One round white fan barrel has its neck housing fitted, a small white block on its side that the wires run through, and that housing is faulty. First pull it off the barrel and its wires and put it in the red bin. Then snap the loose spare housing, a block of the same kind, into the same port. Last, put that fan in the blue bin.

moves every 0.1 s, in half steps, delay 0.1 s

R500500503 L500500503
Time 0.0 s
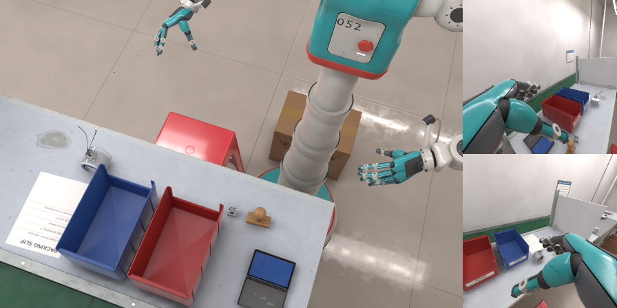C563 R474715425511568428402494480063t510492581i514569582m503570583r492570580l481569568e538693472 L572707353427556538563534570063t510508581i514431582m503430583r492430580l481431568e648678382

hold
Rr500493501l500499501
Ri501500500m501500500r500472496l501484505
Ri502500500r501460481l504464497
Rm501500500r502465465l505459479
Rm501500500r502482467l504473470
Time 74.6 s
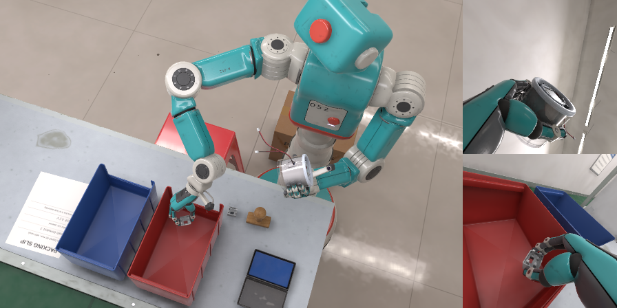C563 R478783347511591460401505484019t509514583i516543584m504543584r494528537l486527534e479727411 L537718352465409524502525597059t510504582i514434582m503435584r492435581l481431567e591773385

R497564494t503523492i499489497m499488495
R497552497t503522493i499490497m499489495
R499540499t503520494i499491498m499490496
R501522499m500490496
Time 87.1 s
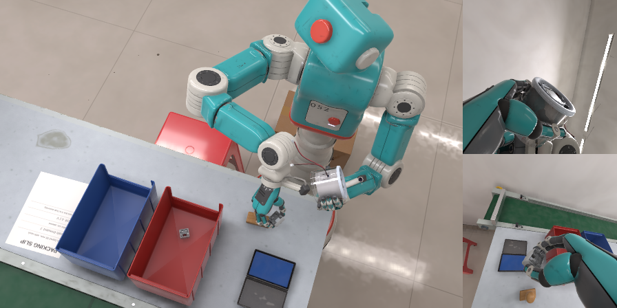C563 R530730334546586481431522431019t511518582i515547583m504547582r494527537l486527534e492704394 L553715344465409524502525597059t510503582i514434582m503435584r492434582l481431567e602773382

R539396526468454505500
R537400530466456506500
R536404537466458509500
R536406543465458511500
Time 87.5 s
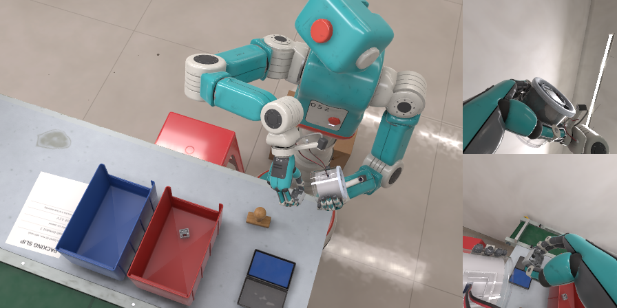C563 R538708339550583477457501410019t511518582i515547583m504547582r494527537l486527534e492699398 L553715344465409524502525597059t509504582i514434582m503435584r492434582l481431567e602773382

R536412546465460513500
R535422547465464513500
R537456536470470510500
R539496520479478507500
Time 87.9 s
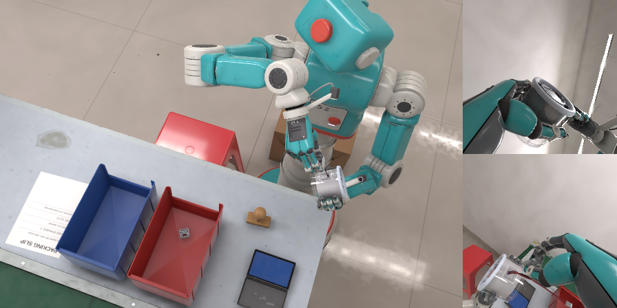C563 R545691348550581470484474405019t511518582i515547583m504547582r494527537l486527534e491695401 L553715344465409524502525597059t510504582i514434582m503435584r492434582l481431567e602773382

R533528504490488504500
R523544494496496501500
R508546491
R497540494
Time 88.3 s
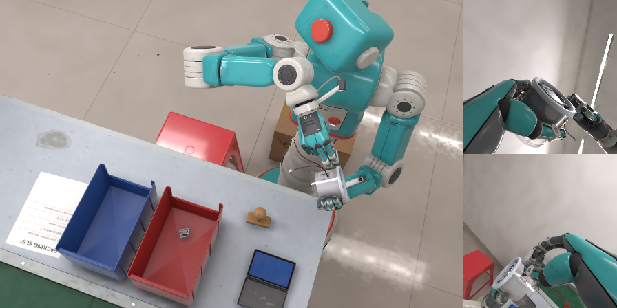C563 R550696349551580468492467406019t511518582i515547583m504547582r494527537l486527534e491697400 L553715344465409524502525597059t509504582i514434582m503435584r492434582l481431567e602773382

R490532496
R489526497
R490518499
Re496504504
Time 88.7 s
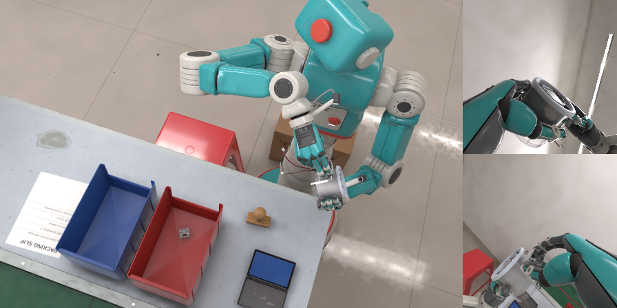C563 R548704347551580468492467406019t511518582i515547583m504547582r494527537l486527534e488702400 L553715344465409524502525597059t509504582i514434582m503435584r492434582l481431567e602773382

Rt500516495i500491498r500501500l500501499
hold
hold
hold
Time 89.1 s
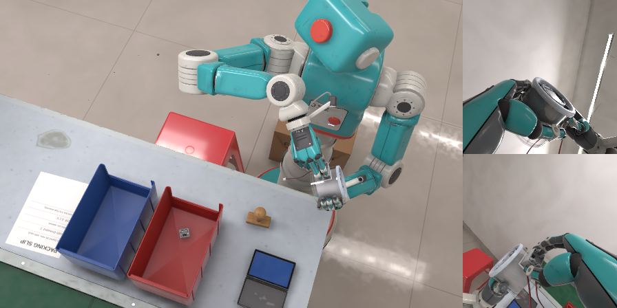C563 R548704347551580468492467406019t510517582i516547583m504547582r494527537l486527534e488702401 L553715344465409524502525597059t509504582i514434582m503435584r492434582l481431567e602773382

hold
R504500501 Lt503459494i499522501
hold
hold
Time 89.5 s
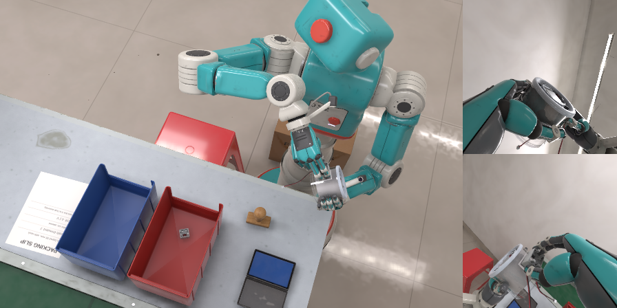C563 R548704347551580468492467406019t510517582i516546583m504547582r494527537l486528534e488702401 L553715344465409524502525597059t509504582i514434582m503435584r492435582l481431567e602773382

Rt502517494i499492498m499492498r500501499
hold
hold
hold
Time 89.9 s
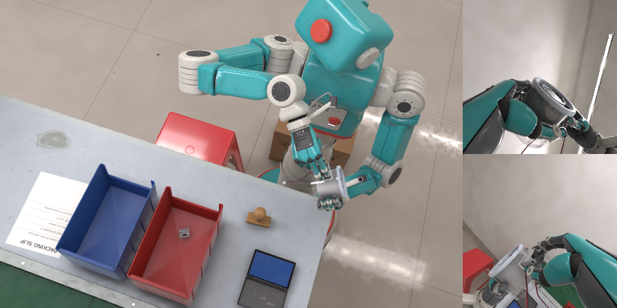C563 R548704347551580468492467406019t510518582i516547583m504547583r494528537l486528533e488702401 L553715344465409524502525597059t511504582i513434582m502436584r491435582l481431567e602773382

hold
hold
hold
hold
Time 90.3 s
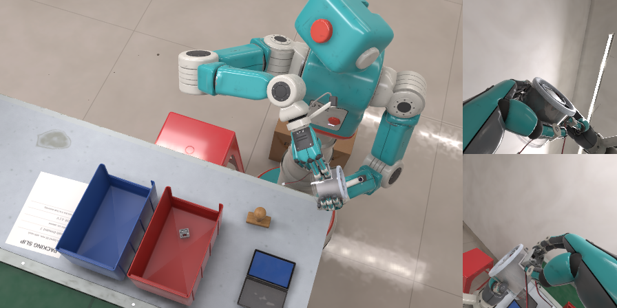C563 R548704347551580468492467406019t510518582i516547583m504547583r494528537l486528533e488702401 L553715344465409524502525597059t511504582i513434582m502436584r491435582l481431567e602773382

Lt500458494r501506500
Rt503516495
hold
hold
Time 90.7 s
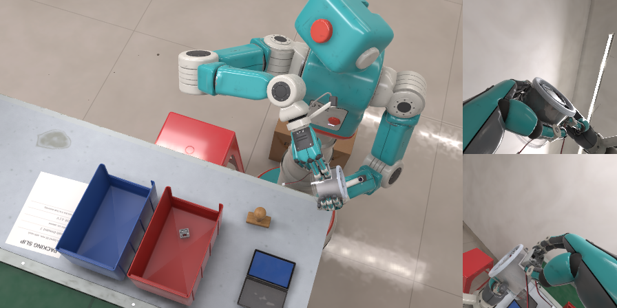C563 R548704347551580468492467406019t510518582i516547583m504547583r494528537l486528533e488702401 L553715344465409524502525597059t510504582i514434582m502436584r492435581l481431567e602773382

Lt500458494r501508500
hold
hold
hold
